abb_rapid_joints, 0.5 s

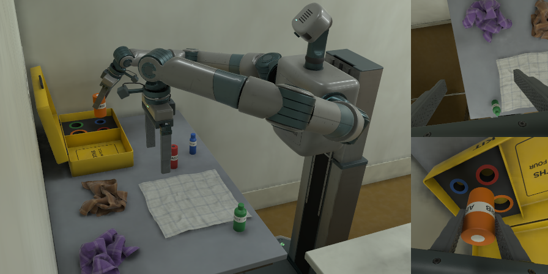R joints 64 65 -52 86 -124 83 -131, 701 -623 167, 41 -27 -87, 56 83 1, 53. L joints 120 29 -105 74 -65 98 -137, 678 211 385, 0 0 -100, 0 -100 0, 128. Torso joints 684. Base. Camera 973 1223 1045, -34 -80 -49, -93 37 4
T_ROB_R: MoveAbsJ [64.0,64.7,-52.2,86.4,-124.4,83.4,-130.7], vmax, fine, tool0;
T_ROB_R: g_MoveTo 52.9;
T_ROB_L: MoveAbsJ [120.3,29.0,-104.9,74.2,-65.0,97.5,-136.5], vmax, fine, tool0;
T_ROB_L: g_MoveTo 128.0;
Set_torso [683.5];
Set_base [0.0,0.0,0.0];

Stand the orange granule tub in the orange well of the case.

T_ROB_R: MoveAbsJ [71.3,50.6,-54.8,63.9,-129.4,78.6,-140.3], vmax, fine, tool0;
T_ROB_R: g_MoveTo 47.9;
T_ROB_L: MoveAbsJ [120.4,29.1,-104.9,74.4,-64.9,97.5,-136.3], vmax, fine, tool0;
Set_base [0.1,0.0,0.0];
